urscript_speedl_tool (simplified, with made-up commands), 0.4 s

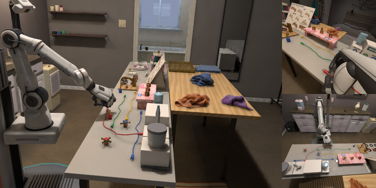R -219 629 1492, -5 93 35, 99 0 15, 15, tips 24 41 155, 24 93 156, 9 62 105, -14 57 94, -30 55 84. Base. Camera 672, 1 34 94, 100 -4 0

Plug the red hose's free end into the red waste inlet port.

speedl(in_tool([0.000, 0.017, 0.020, 0.05, 0.00, 0.13]), a=5)
rq_move(226)
set_thumb([0.000, 0.000, 0.000])
set_index([0.000, 0.000, 0.000])
set_middle([0.000, 0.000, 0.000])
set_ring([0.000, 0.000, 0.000])
set_little([0.000, 0.000, 0.000])
set_base([0.000, 0.000, 0.000])
